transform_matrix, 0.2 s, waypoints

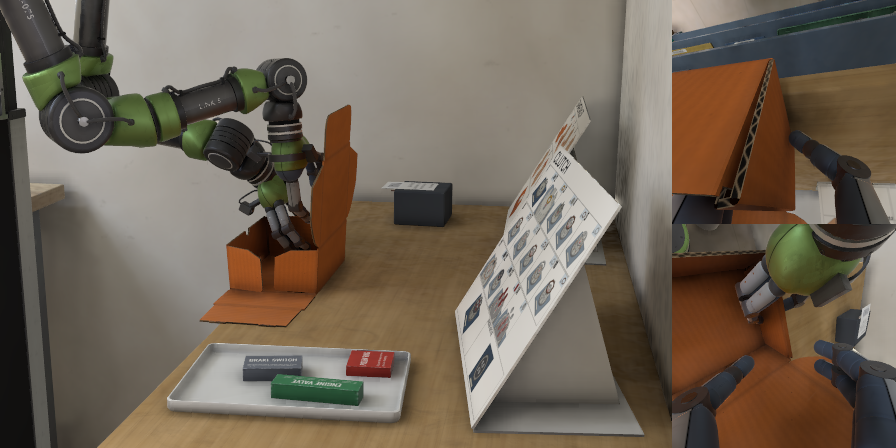R 484 147 1008, 17 61 -77, 8 78 63, 65, tips 0 -41 146, 12 40 147, -12 41 146. L 454 193 907, 50 -13 -86, 24 97 0, 10, tips 0 14 144, 12 -16 147, -12 -11 145. Base. Camera 904 -1536 1367, -21 95 -23, 98 22 -1
right matrix: -0.981 0.080 0.175 0.484 0.172 0.775 0.608 0.147 -0.086 0.626 -0.775 1.008; gripper: 0.065; thumb: 0.000 -0.041 0.146; index: 0.012 0.040 0.147; middle: -0.012 0.041 0.146
left matrix: -0.834 0.243 0.495 0.454 0.206 0.970 -0.128 0.193 -0.512 -0.005 -0.859 0.907; gripper: 0.010; thumb: 0.000 0.014 0.144; index: 0.012 -0.016 0.147; middle: -0.012 -0.011 0.145
base: 0.000 0.000 0.000

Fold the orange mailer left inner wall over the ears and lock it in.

right matrix: -0.982 0.081 0.173 0.476 0.171 0.776 0.608 0.100 -0.085 0.626 -0.775 1.037; gripper: 0.066
left matrix: -0.833 0.243 0.496 0.449 0.207 0.970 -0.127 0.194 -0.512 -0.004 -0.859 0.920; gripper: 0.032; thumb: 0.000 0.026 0.145; index: 0.012 -0.026 0.147; middle: -0.012 -0.024 0.146
base: 0.000 0.000 0.001
